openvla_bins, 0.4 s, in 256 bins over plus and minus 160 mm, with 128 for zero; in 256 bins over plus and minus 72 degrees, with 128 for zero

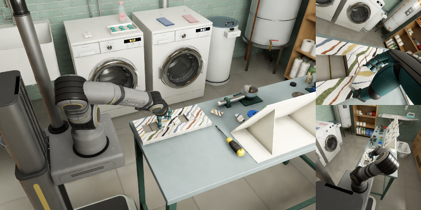R 24 76 1132, 1 80 60, 46 -54 71, 52, tips 12 7 105, 17 71 106, 4 71 105. Base. Camera 823, -1 -79 -61

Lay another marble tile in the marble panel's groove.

107 124 145 128 83 93 116 129 128 128 128 128 128 128 128 128 128 128 128
